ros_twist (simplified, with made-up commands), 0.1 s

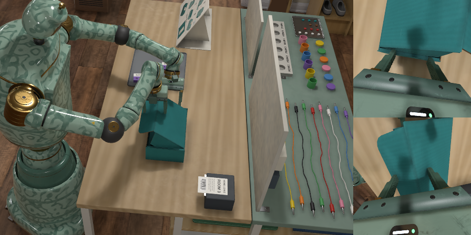R 509 33 161, 7 0 -100, 100 1 7, 75. L 563 148 90, 0 -52 -86, -100 2 -2, 80. Base. Camera 611 -1272 1476, 0 70 -72, 100 7 6

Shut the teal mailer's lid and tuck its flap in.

right_twist: {linear: {x: 0.070, y: 0.000, z: -0.042}, angular: {x: 0.07, y: -0.21, z: 0.02}}
right_gripper: {position: 0.076}
left_twist: {linear: {x: 0.000, y: 0.000, z: 0.000}, angular: {x: 0.00, y: 0.00, z: 0.00}}
left_gripper: {position: 0.080}
cmd_vel: {linear: {x: 0.000, y: 0.000}, angular: {z: 0.00}}
